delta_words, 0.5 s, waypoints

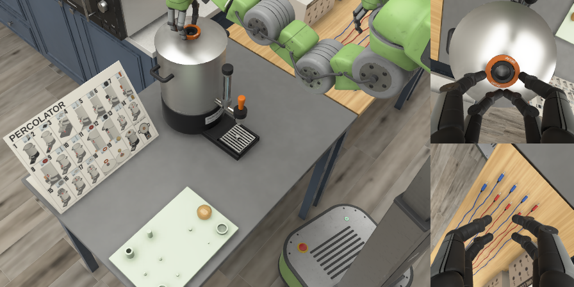R 559 1046 1294, 0 100 0, -100 0 3, 34, tips 19 -25 147, 18 25 146, -18 25 146, -18 -25 146. L -88 874 1075, 1 100 1, -37 1 -93, 54, tips 18 35 146, 18 -35 147, -18 -4 147, -18 8 147. Base. Camera 1256, 1 81 59, 100 -1 0

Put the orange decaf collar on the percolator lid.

R right 0 open 1t500500500i500500500m500500500r500501500 L down 6 tipaway 0 close 15t500495499i500506499m500506497r500494497 B500500500
